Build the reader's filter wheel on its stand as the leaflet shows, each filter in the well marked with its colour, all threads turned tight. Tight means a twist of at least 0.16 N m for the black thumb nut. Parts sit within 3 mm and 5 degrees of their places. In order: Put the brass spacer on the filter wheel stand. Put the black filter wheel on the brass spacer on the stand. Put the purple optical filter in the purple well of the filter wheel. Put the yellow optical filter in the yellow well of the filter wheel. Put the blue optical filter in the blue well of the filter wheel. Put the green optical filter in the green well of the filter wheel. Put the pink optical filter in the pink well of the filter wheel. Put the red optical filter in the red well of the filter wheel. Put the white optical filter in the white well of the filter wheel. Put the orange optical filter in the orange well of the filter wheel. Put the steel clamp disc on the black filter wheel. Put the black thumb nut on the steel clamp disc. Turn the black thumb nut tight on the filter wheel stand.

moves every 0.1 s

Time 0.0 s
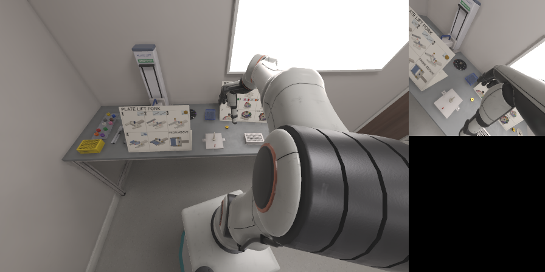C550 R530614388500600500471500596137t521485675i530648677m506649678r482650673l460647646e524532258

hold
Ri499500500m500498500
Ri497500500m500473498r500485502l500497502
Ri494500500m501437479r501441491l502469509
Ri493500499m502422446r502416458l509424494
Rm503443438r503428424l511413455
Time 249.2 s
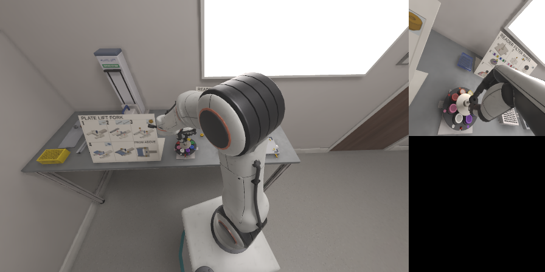C549 R472663386504600501532498595011t522544677i522587678m510564589r486561579l469559572e514533290

R499500500500500498500
hold
R500500499500500499500
R501501499500500498500
R501502500
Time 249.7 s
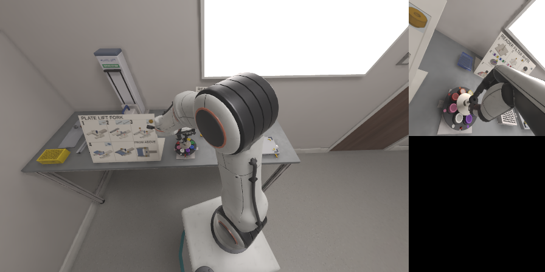C549 R471663386507600501532497595011t522544677i522587678m510564589r486561579l469559572e512533291

R500503500
R501504500501500500500
R501504499
R501505499
R501505500
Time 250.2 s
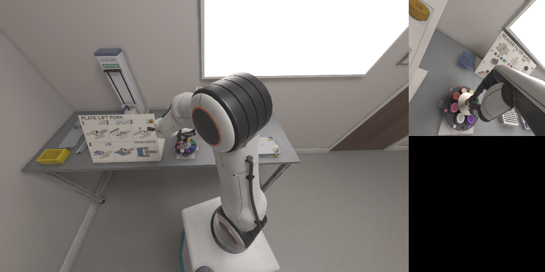C549 R471666386507600501532496595011t522544677i522587678m510564589r486561579l469559572e511534293

R501504500
R501499499
hold
hold
hold
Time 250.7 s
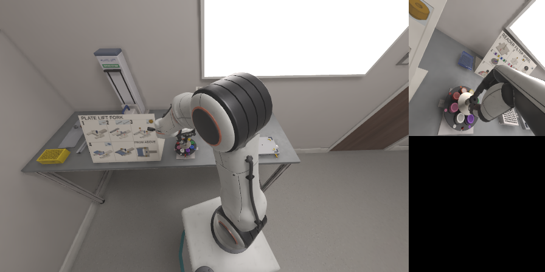C549 R471666386507600501532496595011t522544676i522588678m510564589r486561579l469559572e511534293

hold
hold
hold
R500501500
R500502500
hold
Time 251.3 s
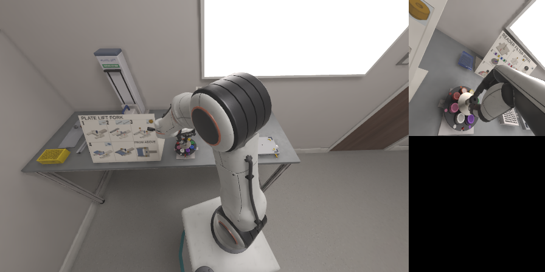C549 R471666386507600501532496595011t522544676i522588678m510564589r486561579l469559572e511534293

R501502499
hold
R500501500
R500500501
R501500500
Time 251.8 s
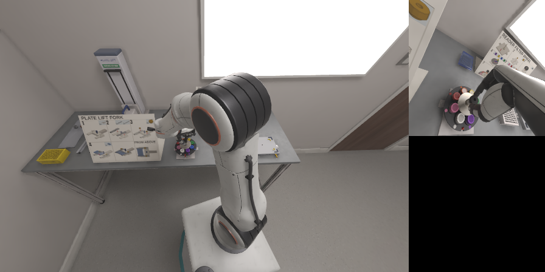C549 R471666387507600501532496595011t522544676i522588678m510564589r486561579l469559572e511534293

R502500498
hold
R501500499
R500501500
R501502500
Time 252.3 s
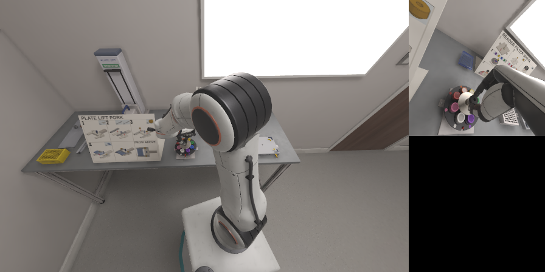C549 R471666386507600501532496595011t522544676i522588678m510564589r486561579l469559572e511534293

R502502499
R502502499
R501502500
R501503500
R502503499t499511498i502489497
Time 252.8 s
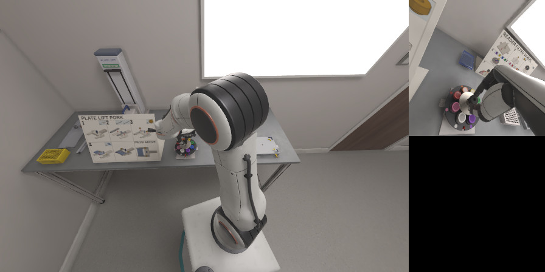C549 R471668386507600501532496595011t523544676i522587678m510564589r486561579l469559572e510534294

R502504499
R501504499499500500500
hold
R502503499499501500500
hold
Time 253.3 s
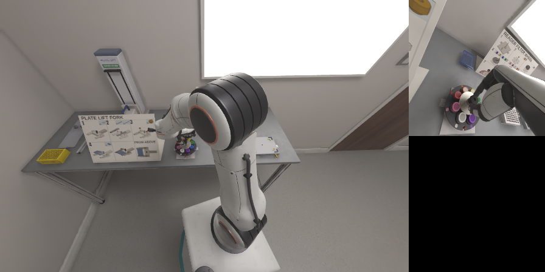C549 R471668386507600501532497595011t522544677i522588678m510564589r486561579l469559572e510534294

R502503499
R501499500500500500500
hold
hold
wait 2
R501500499500500502500
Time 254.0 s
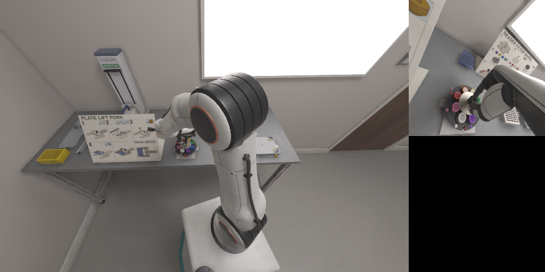C549 R471667386507600500533498594011t522544677i522587678m510564589r486561579l469559572e510534294

R502500499500500504500
R503500500500500505500
R502500500500500504500
hold
hold
